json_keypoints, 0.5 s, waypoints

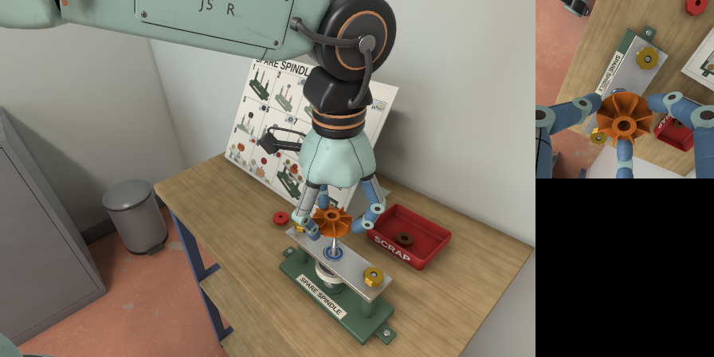R 443 -190 160, 0 1 -100, 100 -1 0, 53, tips 0 -35 146, 30 17 146, -30 17 146. Base. Camera 183 -404 486, 47 65 -59, 77 -63 -9
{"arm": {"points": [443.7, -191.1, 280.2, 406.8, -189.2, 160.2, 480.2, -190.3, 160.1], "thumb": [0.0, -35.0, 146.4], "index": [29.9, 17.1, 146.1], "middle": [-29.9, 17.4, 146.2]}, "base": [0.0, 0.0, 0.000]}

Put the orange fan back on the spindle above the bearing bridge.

{"arm": {"points": [441.6, -200.1, 272.1, 411.8, -199.0, 152.2, 470.5, -199.9, 152.0], "thumb": [0.0, -31.2, 145.7], "index": [24.5, 14.6, 144.7], "middle": [-25.4, 14.8, 144.8]}, "base": [0.0, -0.1, 0.000]}
